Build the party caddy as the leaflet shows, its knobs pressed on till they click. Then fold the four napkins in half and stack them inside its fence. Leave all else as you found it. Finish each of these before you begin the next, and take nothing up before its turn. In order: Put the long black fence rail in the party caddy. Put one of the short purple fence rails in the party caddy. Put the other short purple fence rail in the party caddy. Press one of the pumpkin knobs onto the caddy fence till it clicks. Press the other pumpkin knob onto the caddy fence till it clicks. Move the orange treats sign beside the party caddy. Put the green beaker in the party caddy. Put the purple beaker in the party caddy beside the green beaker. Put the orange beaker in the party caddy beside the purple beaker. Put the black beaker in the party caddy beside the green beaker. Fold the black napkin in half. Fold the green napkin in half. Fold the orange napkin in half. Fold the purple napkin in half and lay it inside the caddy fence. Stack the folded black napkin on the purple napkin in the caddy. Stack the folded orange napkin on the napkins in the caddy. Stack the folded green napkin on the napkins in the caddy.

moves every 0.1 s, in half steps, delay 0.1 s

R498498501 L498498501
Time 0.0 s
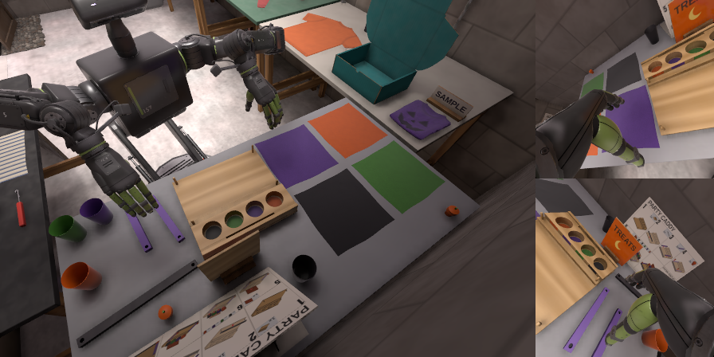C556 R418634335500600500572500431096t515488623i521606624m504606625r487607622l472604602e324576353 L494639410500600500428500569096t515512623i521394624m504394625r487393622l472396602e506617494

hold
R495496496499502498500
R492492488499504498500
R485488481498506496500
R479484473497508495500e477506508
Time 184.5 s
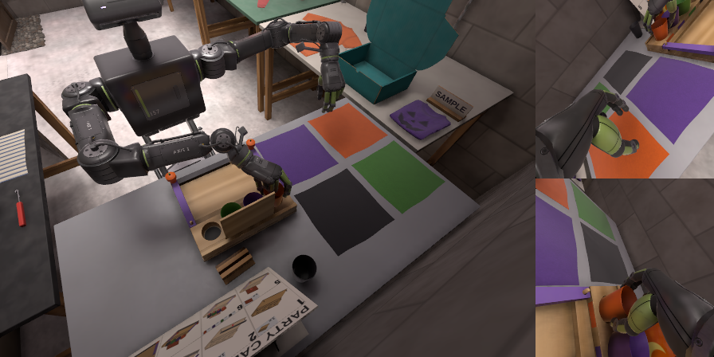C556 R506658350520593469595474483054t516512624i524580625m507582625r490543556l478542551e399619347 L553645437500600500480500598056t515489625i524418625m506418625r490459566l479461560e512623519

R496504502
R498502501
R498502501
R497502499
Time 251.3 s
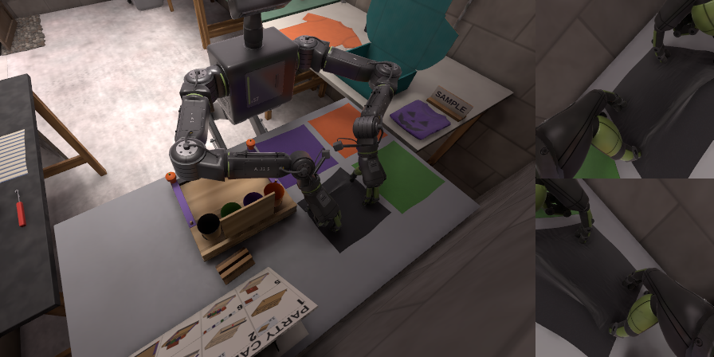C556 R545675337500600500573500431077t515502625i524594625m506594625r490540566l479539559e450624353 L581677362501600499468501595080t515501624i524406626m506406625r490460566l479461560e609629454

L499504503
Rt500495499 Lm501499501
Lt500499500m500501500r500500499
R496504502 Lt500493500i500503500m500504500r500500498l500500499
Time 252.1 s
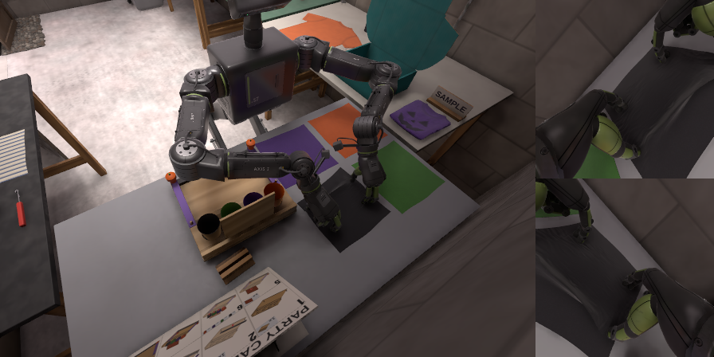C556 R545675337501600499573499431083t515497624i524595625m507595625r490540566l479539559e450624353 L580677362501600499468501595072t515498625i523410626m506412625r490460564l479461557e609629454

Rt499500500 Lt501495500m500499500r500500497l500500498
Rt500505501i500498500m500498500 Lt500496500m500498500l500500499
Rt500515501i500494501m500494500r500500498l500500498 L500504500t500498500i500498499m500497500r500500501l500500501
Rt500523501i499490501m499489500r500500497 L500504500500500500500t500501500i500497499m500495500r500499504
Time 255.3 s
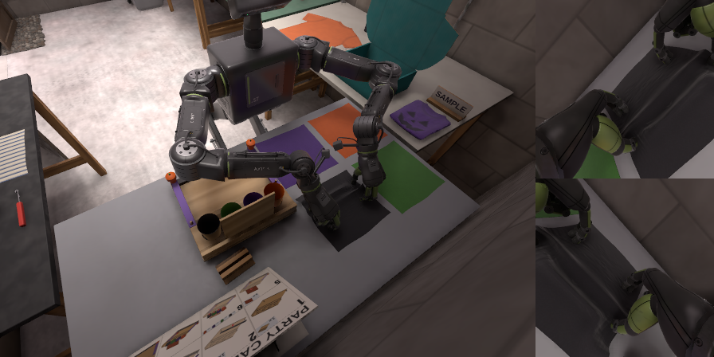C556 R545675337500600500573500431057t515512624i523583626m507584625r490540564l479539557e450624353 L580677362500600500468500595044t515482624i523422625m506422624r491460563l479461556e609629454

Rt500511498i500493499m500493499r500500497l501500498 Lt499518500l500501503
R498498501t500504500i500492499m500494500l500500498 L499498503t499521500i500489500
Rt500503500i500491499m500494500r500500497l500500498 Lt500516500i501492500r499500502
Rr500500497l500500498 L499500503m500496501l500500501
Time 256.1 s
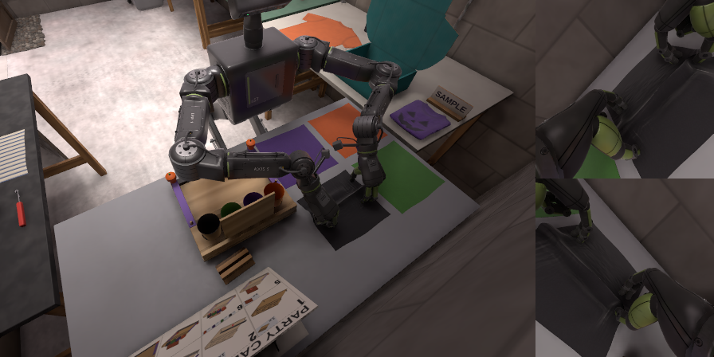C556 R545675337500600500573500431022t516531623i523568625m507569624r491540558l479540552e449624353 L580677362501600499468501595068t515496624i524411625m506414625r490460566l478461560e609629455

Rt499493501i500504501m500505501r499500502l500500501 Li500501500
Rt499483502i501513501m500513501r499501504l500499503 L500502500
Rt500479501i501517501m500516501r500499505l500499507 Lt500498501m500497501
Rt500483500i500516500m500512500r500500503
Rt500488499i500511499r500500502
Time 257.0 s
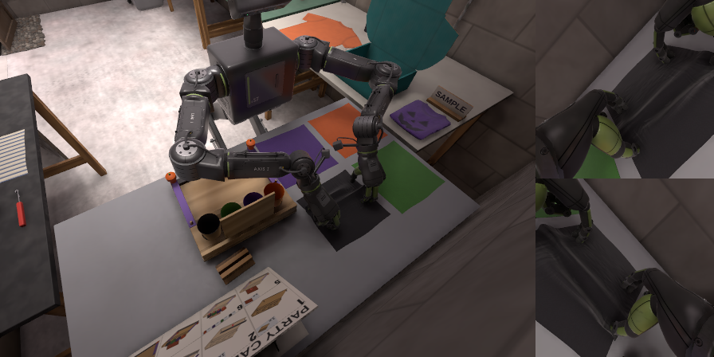C556 R545675337500600500573500431064t515506624i524587626m507585625r490540564l478539559e450624353 L580677362501600499468501595067t515495625i524412625m507413625r490460566l478461560e609629455

R498502501
R498504501 Lt500496500m500496500
Rt500502500m500502500 L500502500
Rm500502501
Rt500502501 L500504500t501496500
Ri500499500 Lm499498501
hold
Rt500502500m500502501
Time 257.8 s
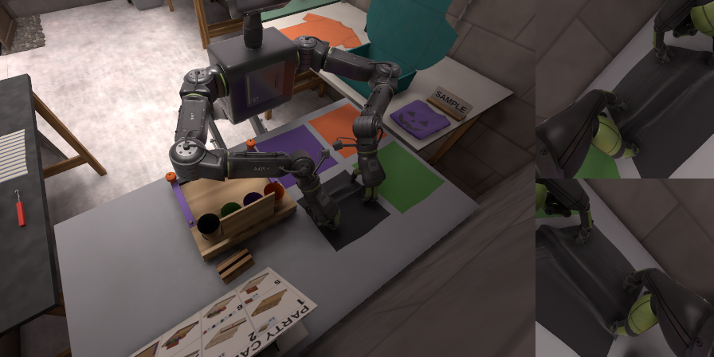C556 R545675337500600500573500431063t515507625i524586625m506585625r490540566l478539559e450624353 L580677362500600499468501595066t515493624i524412625m506412625r490460566l478461560e609629455

Rt500502500
Rm500503501
Lt501498500m500498501
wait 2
Rt500503499 Lt500499500
Rt500501500i500499500m500501500 Lt500498500i500501500m500499500
Rt500509499i500494500m500495499r500500499l501500499 Lt500490500i499505500m500504499r500500499l501500499
Rt501517499i499490500m500490499r500500497l501500497 Lt501482499i499509500m500509499r500500497l501500497
Rt501518499i499491500 Lt501476497i499511499m500512498
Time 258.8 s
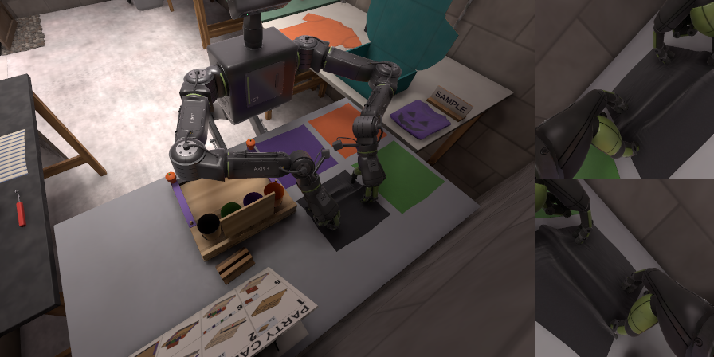C556 R545675337500600500573500431058t515510624i524582625m506583625r490540566l479539559e450624353 L580677362500600499468501595062t515492624i524415625m506414625r490460566l479461559e609629455

Ri500492499m500492499r500500497 L500502500t501476497i499510500m500510499r500500497l501500497
Rt501508499i500493499m500495500r500500497l501500498 Lt501483497i500509499m500508499r500500497l501499497
Rt500505499l500500498 Lt500495499m500505500l500500498
R500502500t500502500i500500501m500501501r499500500l500500499 Lt500504501i500503499m500501500r500499500l501500500
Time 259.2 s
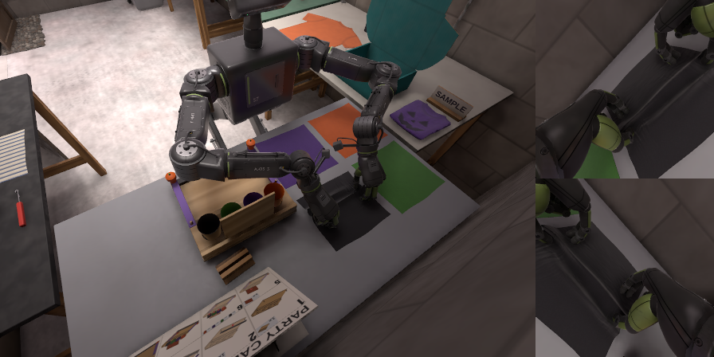C556 R545675337500600501573500431038t515520624i523573624m506573624r490540562l479539556e450624353 L580677362500600499468501595026t516467621i523425625m506427624r490460562l479461555e609629454

Rt500497501i500506501m500506501r500500502l500500502 L499502503t499514503i500497501m500495502r500500502l500500503
Rt500494501i500508501m500508501r500500504 Lt499518503i500494501m500492502l500500504
Rt500493500i501509500m500507500r500501504 Lt499515502i501493501r500500502
Rt500493500i501506500m500506500r500500502l500500502 Lt500514501i501493501m500494501r500500502
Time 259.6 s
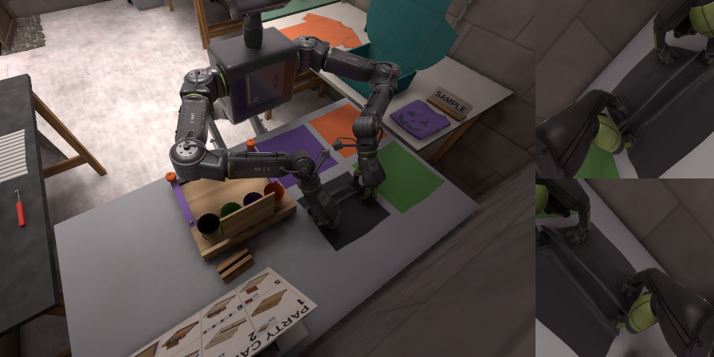C556 R545675337500600500573500431044t515519624i523578625m506578625r490540564l479539557e450624353 L580677362500600499468501595039t515478624i523424625m506423625r490460563l479461558e609629455

Rt500492500i501504500r500500501 Lt500513500i501495500r500500502l500500501
Rr500500501l500500502 Lt500512500m500496500
R496504502t500493500i500502500 Lt500509500
Lm501496500
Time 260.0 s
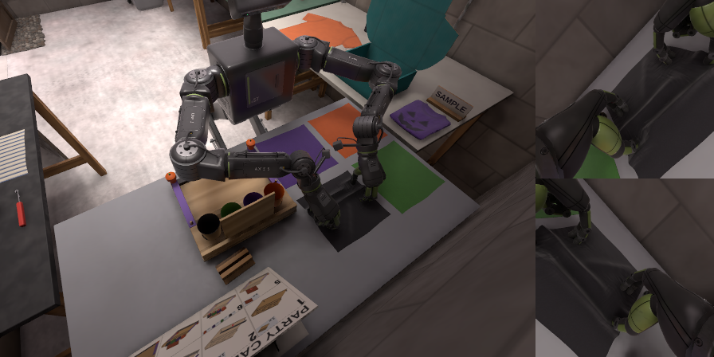C556 R545675337500600500573500431053t515514624i524582625m506582625r490540566l479539559e450624353 L580677362500600499468501595055t515489624i524418625m506420625r490460565l478461559e609629455

Li500499500
Lt500500501m500499500
Ri499500500m501500501 Lt500491500i499503500m500504500r500499499l501500499
Ri500499500 Lt501483498i499508499m499508499r500500497l501500497
Rt500504500i500498500m500499500r500500499 Lt502476496i499511499m500511498
Rt500512500i500495500m500496500r500500497l500500498 Lt501480496r500500497
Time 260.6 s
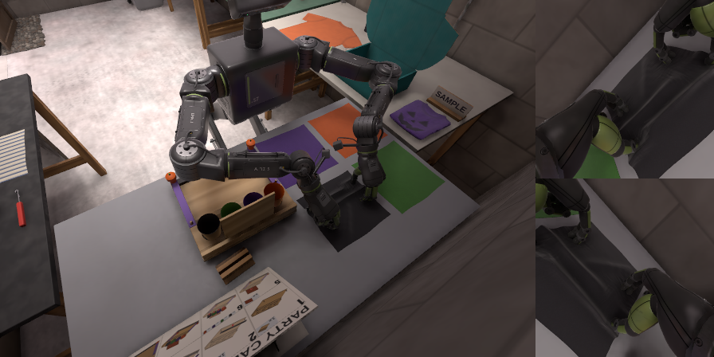C556 R545675337500600500573500431056t515511624i523582625m507581625r490540566l479539559e450624353 L580677362500600500468500595049t515486624i523420625m506422625r490460564l479461558e609629455

Rt501519498i499492500m499493499l501500497 Lt500491499i500507500m500505500r500500497l501499497
Rt501520497i499493499m500492498r500500497 Lt499518503i500495501m500491502r500500502l500500502
Rt501516498i500494499m500493499r500500497l501501497 Li501493501l500500502
Rt500505500m500496500r500500497 Li501492500
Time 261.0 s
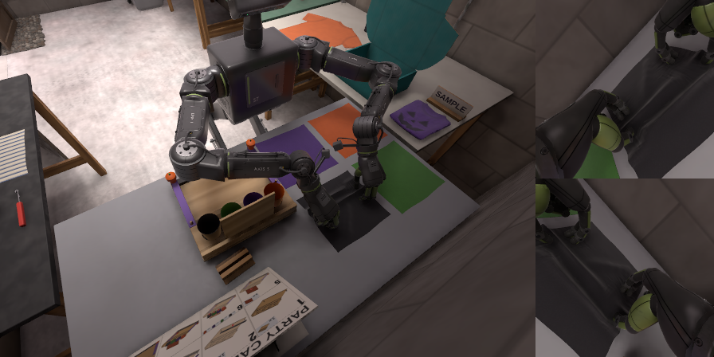C556 R545675337500600500573500431041t515520624i523577625m506577625r490540564l479539557e450624353 L580677362500600499468501595025t516468622i523425625m506430624r490460561l479460555e609629455

Rt500498501r500500497l500500498 Lt499511501i501493500r500500502l500500502
Rr500500497l500500498 Lt499511500i500495500r500500502
Rt499496501r500501498l500501498 Lt499512500i499500500
Ri500496500m500500501l500501500 Lt499512500i499502500
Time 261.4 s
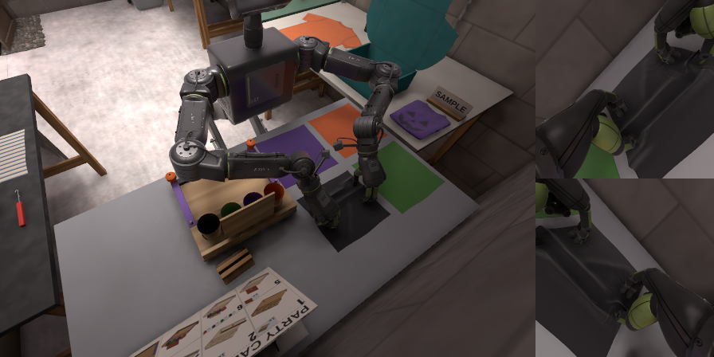C556 R545676337501600500573499431029t516530623i524575625m506572624r490540560l479540554e450624353 L580677362500600499468501595046t515480624i524417625m506420625r490460565l479461559e609629455

Rt499496501i500497501r500501501l500500501 Lt500509500i500503500
Rr500500502l500499502 Li500503500
Ri500498500r500500503l500499502 Li500503500
Rm500499500l500499502 Li500503500m500498501
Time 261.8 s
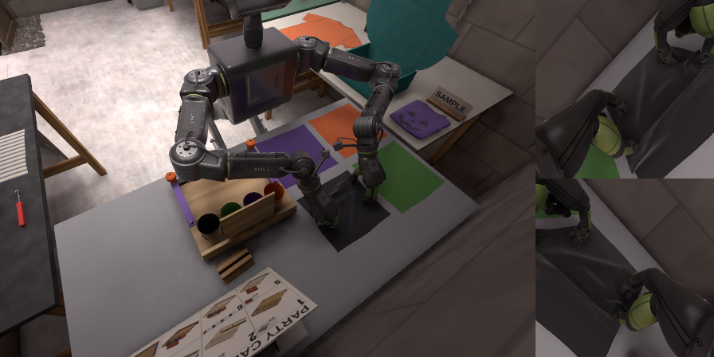C556 R545675337501600500573499431030t515527624i524573626m506572625r490541560l478540554e450624353 L580677362500600499468501595054t515488624i524418625m506420625r490460566l479461560e609629455

Rr500500502l501500502 Lt500505501i500503500
Rt500503500i500496500m500498500 Lt500496501i500505500m500504500
Rt501507499i500494499m500496499r499500499l500501499 Lt500494500i500505500m500505500
Rr499500497l500500498 Lt500495500i500505500
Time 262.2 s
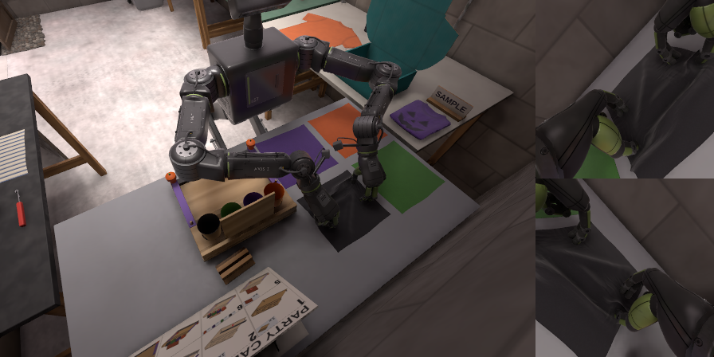C556 R545675337501600500573499431030t515526624i524573625m506571625r490541562l479539556e450624353 L580677362500600499468501595055t515491624i524420625m506420625r490460566l479461560e609629455

Rt500507499i499493499m500496499l500500498 Lt500495500i500505500m500505500
R499506503t500504499i499494499r500501497l501501498 Lt500495500i500506500m500505500
Rt500503499i499494499r500501497l501501498 Lm500505500
Rt500502499i500494499m500498500l500501498 L499502503t500494500i500506500m500505500
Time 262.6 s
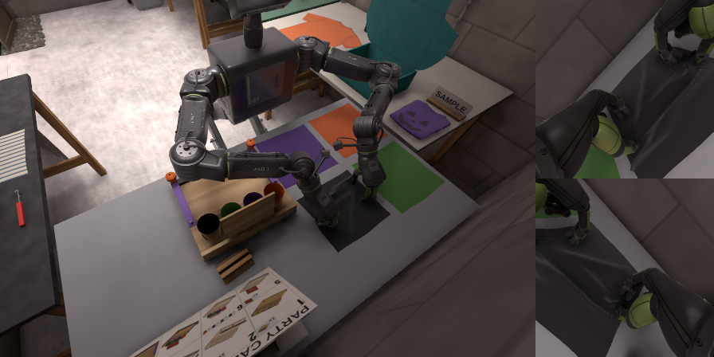C556 R545675337501600500573499431019t516534623i523570625m506566624r490541560l479540554e450624353 L580677362500600499468501595048t515488625i524425626m506426625r490460566l479461560e609629455

Rr500501498l500500498 Lt500494500i500507500m500505500
Rt500501500r500501498l500501498 Lt500494500m500505500
Ri499494499m500499500 Lt500494500i499503499m500505500
Rt500501500r500501499 L497504504t500494500i499502499m500505500
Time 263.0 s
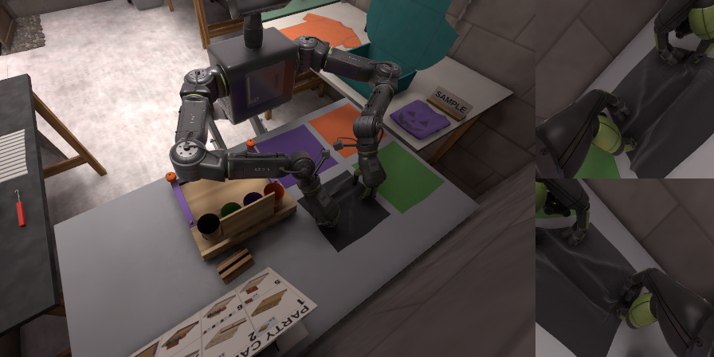C556 R545675337501600500573499431015t516536622i524569625m506564624r490542557l478541552e450624353 L580677362500600499468501595038t515483625i524427626m506432625r490460566l479461560e609629455

Rt500501500m500499500 Lt500494500m500505500
Ri500495500m500499500 Lt501494500m500505500
Rt500501500m500499500 Lt501493500m500505500
R496506502t500502500i500495499m500499500 Lt501492500m500506500
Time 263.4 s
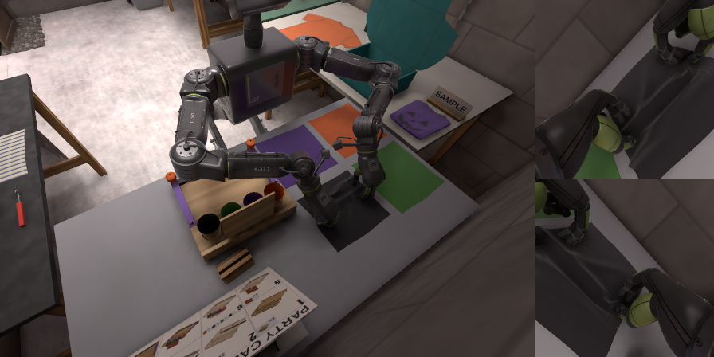C556 R545675337501600500573499431013t516537622i523567625m506563624r490543556l478542551e450624353 L580677363500600500468500595030t514479625i523429625m506438626r490460566l479461560e609629455

Ri500494499m500498500 Lt501496499m500506500
Lm500506500
Rt500501500 L502502499m500506500
Rt500502500i499494499m500499500 Lm500506500
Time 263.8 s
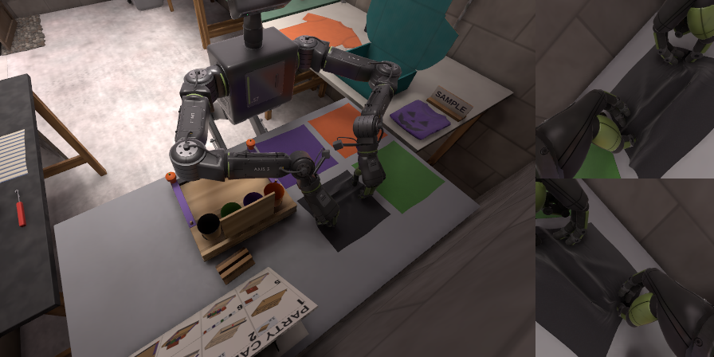C556 R545675337501600500573499431009t516539622i524565625m506561624r490543556l478542551e450624353 L580677363500600500468500595026t514479625i523429625m506445626r490460566l479461560e609629455

R496506505m500499500 Lt500499500m500506500
Ri499494499m500498500 Lt500497500i500501500m500502499
Rt500502500 L497504504t500493499i500504499m499504497r500499499l500500499
R496504505i499493499 Lt501488498i500507499m499505497r500500497l501500497
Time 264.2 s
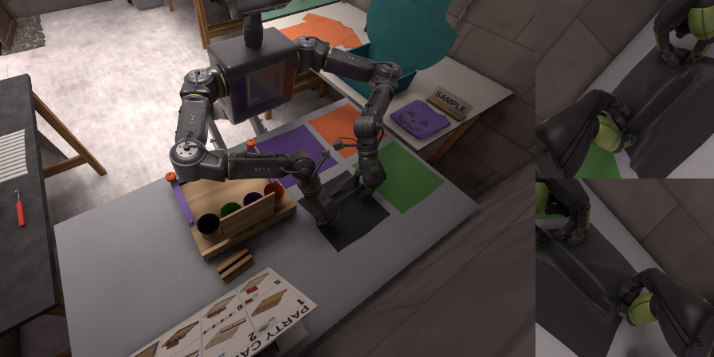C556 R545675337501600500573499431007t516540622i524565625m506560624r490543556l478542551e450624353 L580677362500600499468501595021t515475624i523430625m507449626r490460566l479461560e609629455

Rm500499500
Rt500502500i500494499m500498500 Lm500503499r500500497
R496506502i500495499 Lt500495498i500503499m500503499r500500497l501500497
Rt500502499m500498499 Lt500496499i499503500r500500497
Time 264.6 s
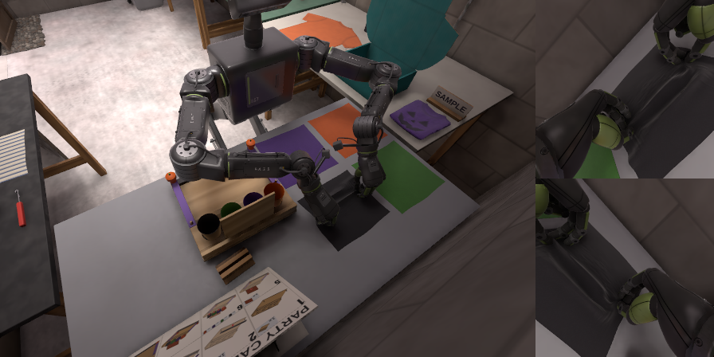C556 R545675337501600500573499431003t516542622i523561625m506558624r490543556l478542551e450624353 L580677362500600499468501595006t516465623i524435625m506453624r490460563l479461557e609629455

Rt500502499i499495498m500498499 Lm500504499r500500497
Lr500500497l500500498
Ri499495499 L499502503t500495499i500504499m499504499l500500498
Rm500499500 Lm499504498r500499498l500499498
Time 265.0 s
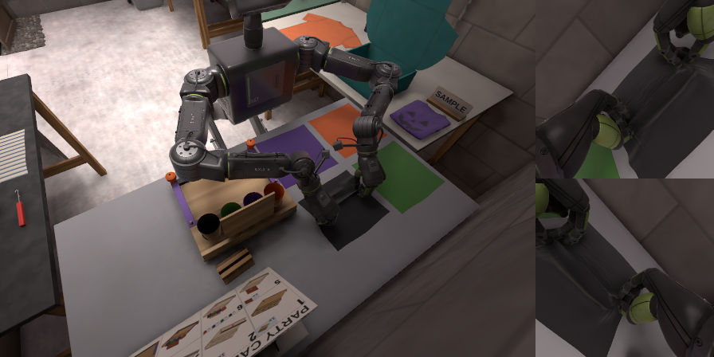C556 R545676337501600500573499431000t517543622i523559624m506557623r490543556l478542551e450624353 L580677362500600499468501595005t516465623i523436625m507454624r491460559l479461554e609629455

hold
Lm500504498r499499499l500499499
Lt499495499r499499499
Li500501500l500499499
Lr500499499l500499499
